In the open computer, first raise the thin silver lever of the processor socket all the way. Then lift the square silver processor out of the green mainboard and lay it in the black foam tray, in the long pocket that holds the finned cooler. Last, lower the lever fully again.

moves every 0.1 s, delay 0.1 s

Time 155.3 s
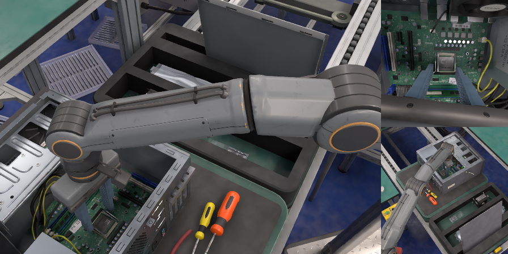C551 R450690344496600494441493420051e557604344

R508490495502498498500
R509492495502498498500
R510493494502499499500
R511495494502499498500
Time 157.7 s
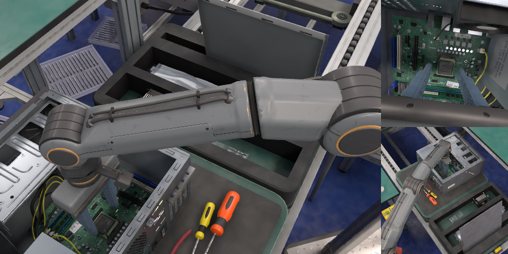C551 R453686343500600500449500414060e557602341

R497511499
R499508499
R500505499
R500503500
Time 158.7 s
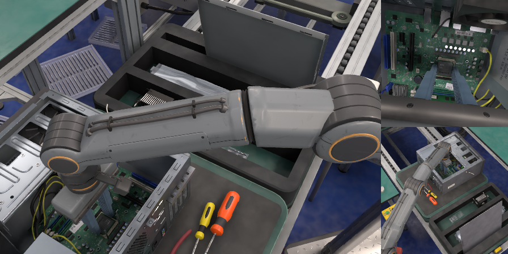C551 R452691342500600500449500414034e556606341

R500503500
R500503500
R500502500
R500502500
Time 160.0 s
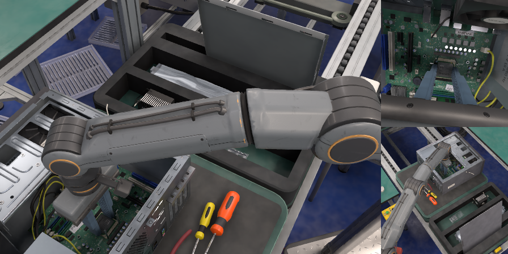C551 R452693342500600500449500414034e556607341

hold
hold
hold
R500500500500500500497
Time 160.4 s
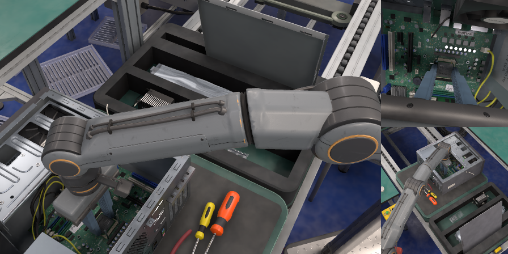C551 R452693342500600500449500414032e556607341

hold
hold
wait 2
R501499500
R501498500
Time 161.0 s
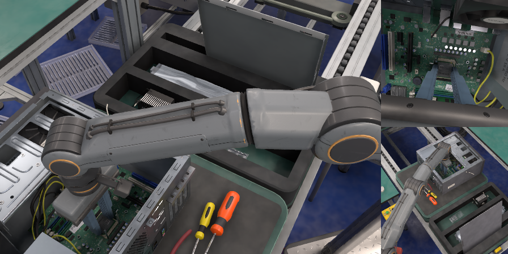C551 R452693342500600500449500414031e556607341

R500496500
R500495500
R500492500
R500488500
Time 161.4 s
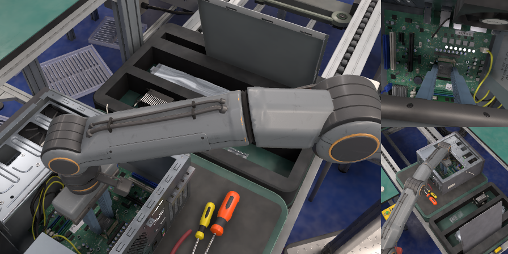C551 R452692342500600500449500414031e556606341

R500482500
R500479500
R500480500
R500486500
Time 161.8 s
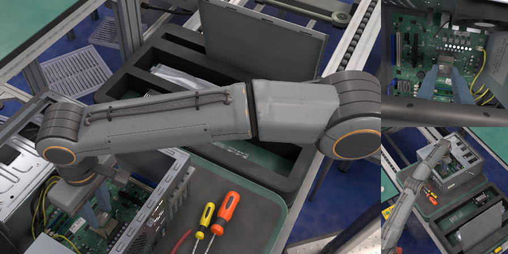C551 R452685342500600500449500414031e557604341

R500493500
R500498500
hold
hold
R502496501
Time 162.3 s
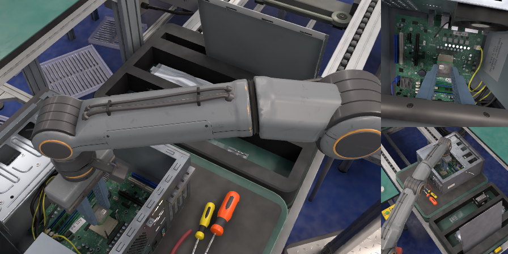C551 R452681342500600500449500414031e557604341

R504491502
R508483505
R511477507
R515469510
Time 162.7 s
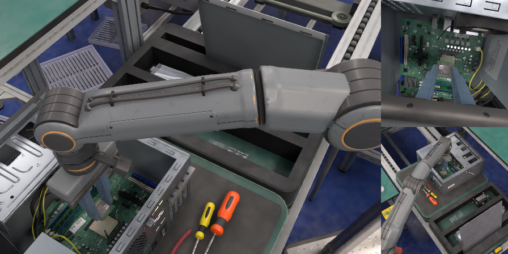C551 R454676344500600500449500414031e559599341

R517463512
R521457515
R523456518
R526461525
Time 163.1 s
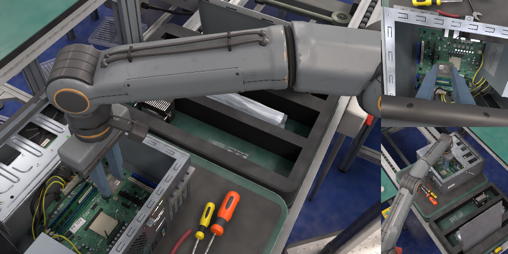C551 R462660349499600500449499414031e566584344

R527469533500500499500
R527481541
R526492546
R525500548
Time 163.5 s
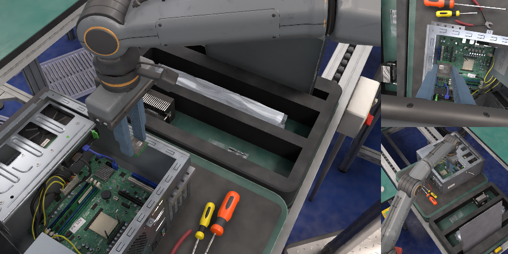C551 R474649365500600499449499414031e577570350

R525503549
R524505550
R524505549
R524506549
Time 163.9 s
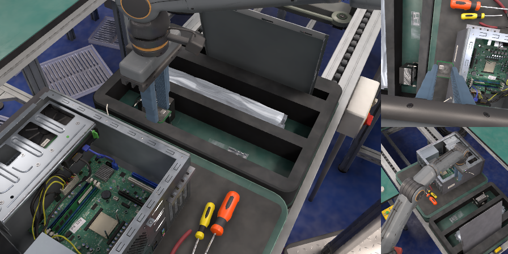C551 R484650386500600499449499414031e584564358

R524507548
R523515546
R521522543
R518532537
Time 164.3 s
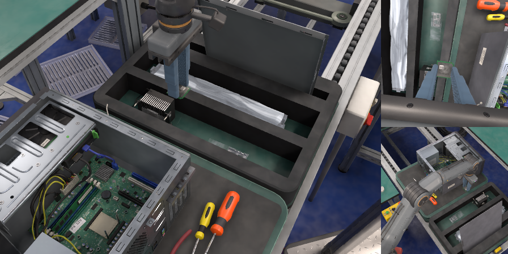C551 R493654404500600499449499414031e589561367

R515541530
R510548520
R506551512
R503553505
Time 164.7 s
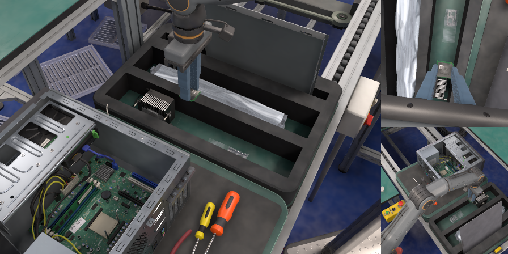C551 R500674418500600499449500414031e588565374

R502553502
R501550499
R500546500
R500537500
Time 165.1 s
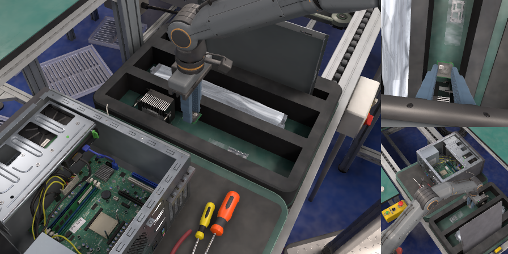C551 R501697419501600500449500414031e582573377

R500529500
R500520499
R500513499
R500506500
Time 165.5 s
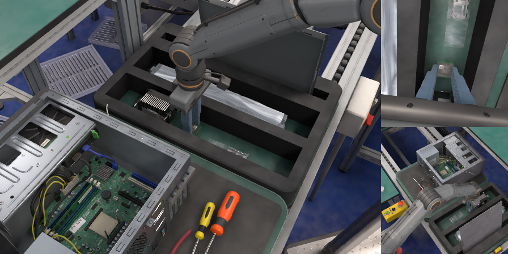C551 R501708419501600500449500414031e578579379

hold
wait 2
R500500500
R500502500
R500504500
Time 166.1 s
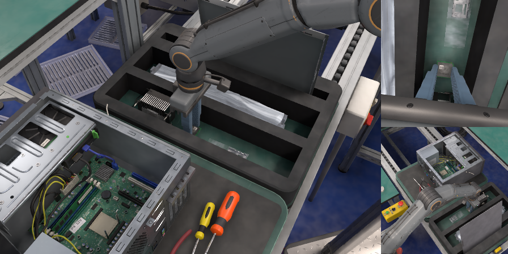C551 R501709419500600500449500414031e578580379

R500505500
R500505500
R500504500
R500504500
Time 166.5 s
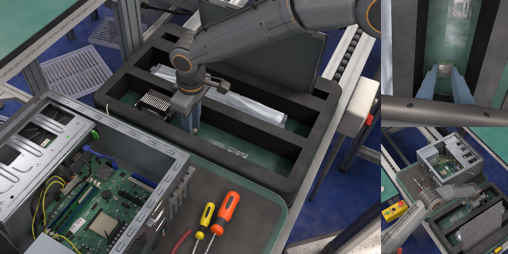C551 R500711419500600500449500414031e577581380

R500504500
R500500500
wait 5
R500500500500500500511
hold
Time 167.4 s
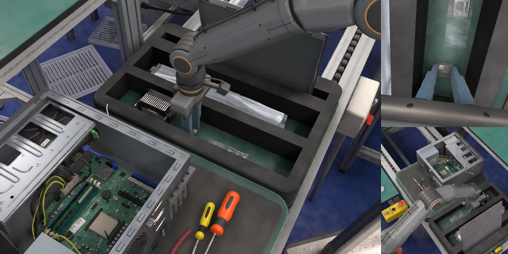C551 R500712419500600500449500414031e577581380

hold
hold
hold
R500496499
R500491499
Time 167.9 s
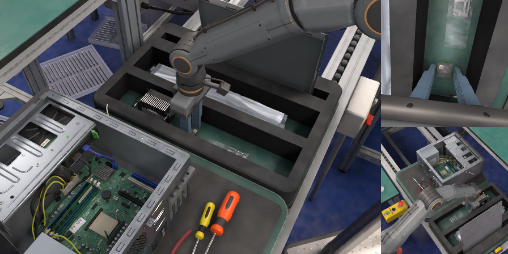C551 R500712419500600500449500414042e577581380

R500482500
R500474500500500500497
R500464500
R500456500
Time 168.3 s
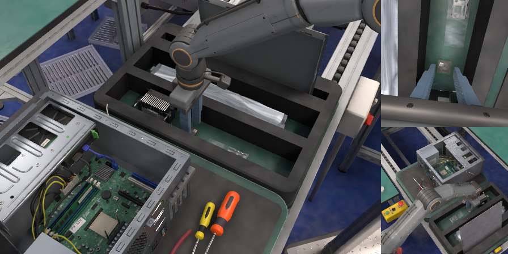C551 R500705419500600500449500414042e579577379

R500449501
R500446500499500500497
R499446499
R499447497500500499497
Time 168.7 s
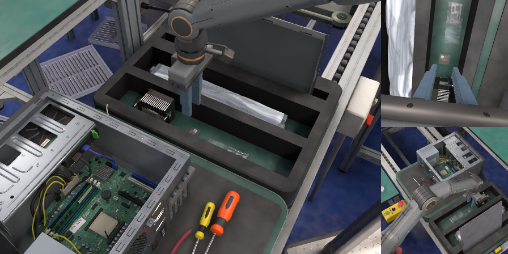C551 R501687419500600500449500414036e586568376

R496449490
R492451482500500499497
R487459472
R483469462500500500497
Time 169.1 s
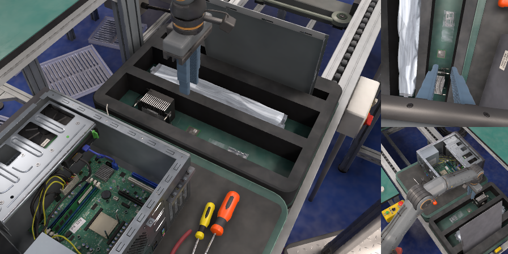C551 R499661415500600500449500414030e590562371

R480480455
R480487452499500500497
R479493451
R479494451500500500497
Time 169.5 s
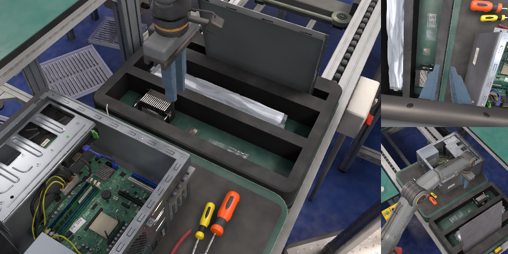C551 R491651396500600500449500414024e588561363

R478495450
R478495450500500500497
R478497450
R478500451499500501497
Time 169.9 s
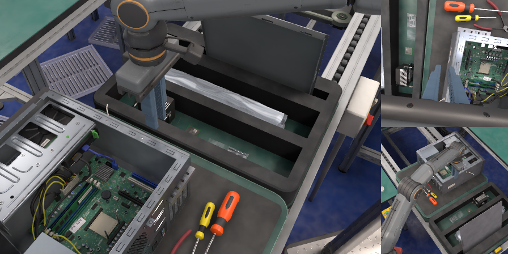C551 R481649375500600501449501414018e583563354

R479509453
R480521457499500500497
R483534466
R487544477500500500497
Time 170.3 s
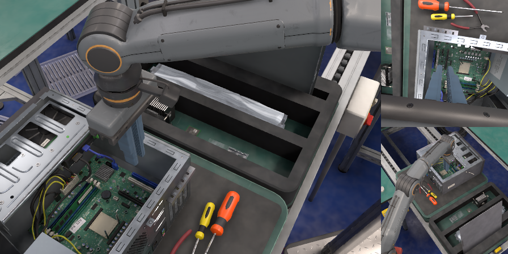C551 R472653354500600500449500414012e576570346

R491549485
R492549489500500501497
R494543491
R495534493
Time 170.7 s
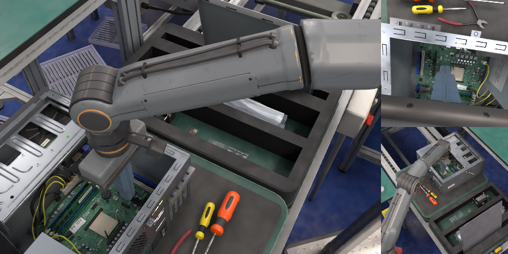C551 R467673347501600500449501414000e569578343

R496524495
R498517497
R499508499
R500503500
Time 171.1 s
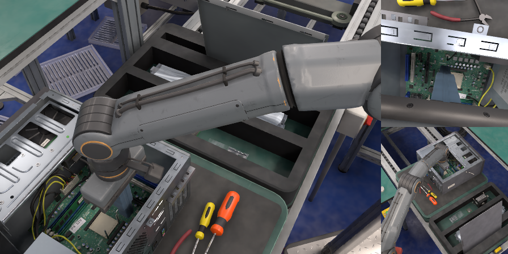C551 R466684344500600500449500414000e566583342

R500500500
hold
hold
R497500502
R494500504
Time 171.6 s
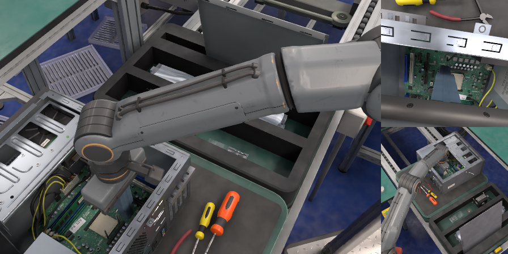C551 R466685344500600500449500414000e566583342

R491501506
R491501506
R490503506
R490504506
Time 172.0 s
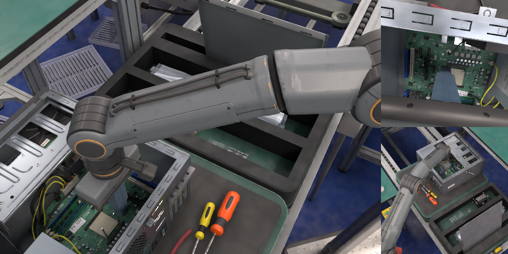C551 R462686346500600500449500414000e564588343

R491507505
R492508504
R493509504
R494509503
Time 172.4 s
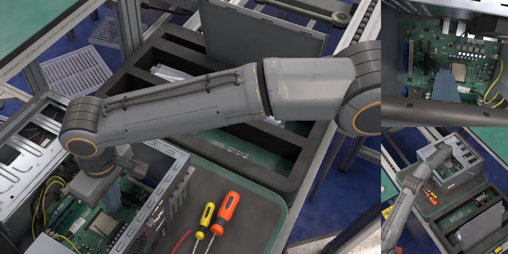C551 R459688348500600500449500414000e561594344

R496509502
R498508502
R499507501
R499506501
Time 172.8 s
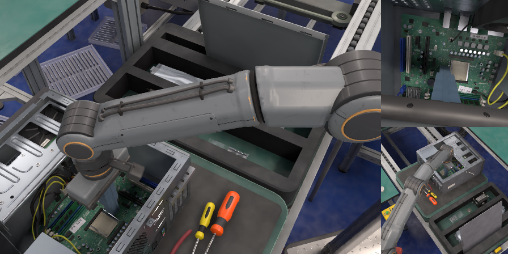C551 R457691349500600500449500414000e559598344

R499504500
R500502500
R500501500
hold
